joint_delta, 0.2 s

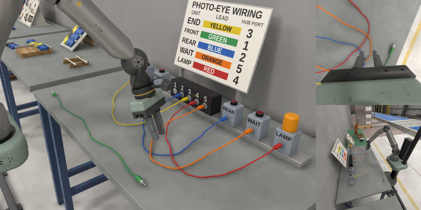R joints 43 27 7 110 -28 28 53, 449 -359 106, 13 -32 -94, -92 -38 0, 27. Torso joints 530. Base. Camera -7 -968 573, 54 72 -44, 80 -60 0

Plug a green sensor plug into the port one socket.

R518488470535488490565500 T499 B500500500
